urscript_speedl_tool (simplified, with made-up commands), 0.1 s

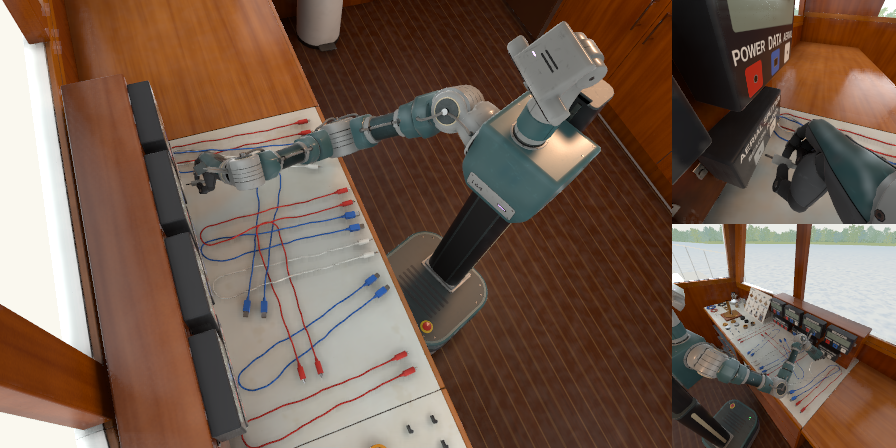R -269 1107 675, -50 85 -18, -35 0 94, 2, tips 18 34 106, 18 57 108, 6 46 63, -10 43 56, -22 42 51. Base. Camera 1985, 7 89 46, 100 -8 0

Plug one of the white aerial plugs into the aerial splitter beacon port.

speedl(in_tool([0.008, 0.002, -0.006, 0.04, -0.18, -0.03]), a=5)
rq_move(255)
set_thumb([0.000, 0.000, 0.000])
set_index([0.000, 0.000, 0.000])
set_middle([0.000, 0.000, 0.000])
set_ring([0.000, 0.000, 0.000])
set_little([0.000, 0.000, 0.000])
set_base([0.000, 0.000, 0.00])
